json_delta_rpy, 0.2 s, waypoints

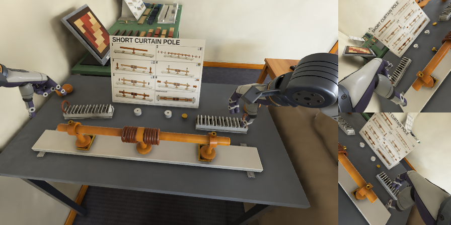R 479 -167 196, 0 0 -100, 94 34 0, 36, tips 15 21 124, 24 72 125, 6 72 125, -10 40 66, -22 39 60. L 482 433 196, 0 0 -100, -94 35 0, 69, tips 15 10 124, 16 -104 124, 6 -44 79, -10 -40 66, -21 -39 59. Base. Camera 130 8 559, 69 7 -72, 10 -100 0

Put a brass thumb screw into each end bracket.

{"right": {"position": {"x": 0.2, "y": -0.2, "z": 0.1}, "rotation": {"roll": 0.2, "pitch": -0.1, "yaw": 0.0}, "grip": 0.38, "thumb": {"thumb_x": 0.0, "thumb_y": -0.6, "thumb_z": 0.1}, "ring": {"ring_x": -0.1, "ring_y": -0.1, "ring_z": -0.5}, "little": {"little_x": 0.4, "little_y": 0.1, "little_z": -0.7}}, "left": {"position": {"x": 0.0, "y": -0.1, "z": 0.0}, "grip": 0.74, "thumb": {"thumb_x": 0.0, "thumb_y": 1.6, "thumb_z": -0.4}, "index": {"index_x": -0.4, "index_y": -1.2, "index_z": -0.1}, "middle": {"middle_x": 0.5, "middle_y": 0.6, "middle_z": -3.5}, "ring": {"ring_x": -0.1, "ring_y": -0.1, "ring_z": 0.7}, "little": {"little_x": 0.3, "little_y": 0.0, "little_z": 0.1}}, "base": {"forward": -0.1, "left": 0.0, "turn_left": 0.0}}
